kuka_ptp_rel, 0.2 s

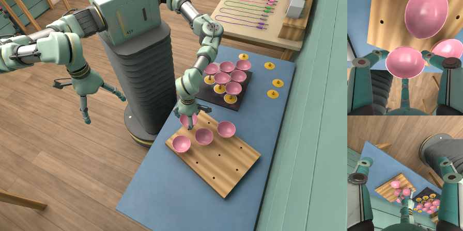R joints 122 58 -101 105 -114 126 58, 438 -331 385, 0 0 -100, -57 82 0, 142, tips 0 -82 147, 71 41 147, -71 41 147. L joints 82 3 -90 66 -131 105 4, 559 -32 134, 0 0 -100, 90 -45 0, 76, tips 0 46 146, 40 -23 146, -40 -23 146. Torso joints 384. Base. Camera 967 -319 952, -48 25 -84, 56 83 -8

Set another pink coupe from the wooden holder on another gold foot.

R: PTP_REL {A1 0.00, A2 -0.05, A3 0.02, A4 0.01, A5 0.01, A6 0.01, A7 0.05}
L: PTP_REL {A1 3.72, A2 4.13, A3 0.54, A4 6.70, A5 1.67, A6 3.19, A7 0.88}
L: GRIP(61.5)
